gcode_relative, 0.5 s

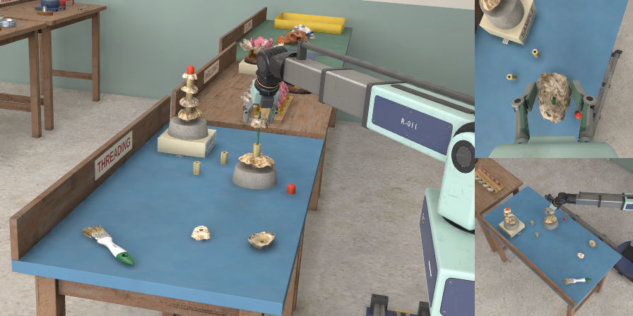R 583 -698 191, 19 -49 -85, -93 -37 0, 62. Base. Camera 300 1162 730, 17 -93 -33, -98 -20 7

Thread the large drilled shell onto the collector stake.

G91 G1 X-1.1 Y-0.4 Z-59.6 A0.0 B0.0 C0.0 S50.1
